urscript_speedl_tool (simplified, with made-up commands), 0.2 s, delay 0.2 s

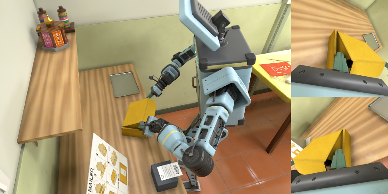R 0 988 1053, -70 63 -32, -7 39 92, 0. L -31 989 816, -58 64 51, 32 -40 86, 0. Base. Camera 1095, 0 67 74, 100 0 0

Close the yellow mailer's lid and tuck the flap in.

right: speedl(in_tool([0.087, -0.019, -0.050, -0.07, -0.43, 0.24]), a=5)
right: rq_move(255)
left: speedl(in_tool([0.087, 0.021, -0.044, 0.07, -0.47, -0.21]), a=5)
left: rq_move(255)
set_base([0.000, 0.000, 0.00])
